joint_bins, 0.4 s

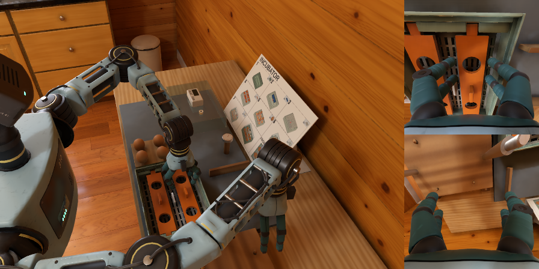R joints 97 11 -80 48 88 -103 -52, 595 -100 226, 0 0 -100, 0 100 0, 112, tips 19 -66 131, 19 66 131, -19 66 131, -19 -66 131. L joints 103 53 -112 119 -89 75 74, 411 183 74, 0 -1 -100, 98 17 0, 54, tips 19 35 130, 19 -35 131, -19 -35 131, -19 35 131. Torso joints 630. Base. Camera 388 -524 925, 9 73 -68, 99 -12 0

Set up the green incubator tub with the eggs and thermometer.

128 128 128 128 128 128 128 255 128 128 128 128 128 128 128 128 128 128 128 128 144 182 131 152 132 151 99 97 128 124 128 128 132 128 128 132 128 128 124 128 128 128 128 128
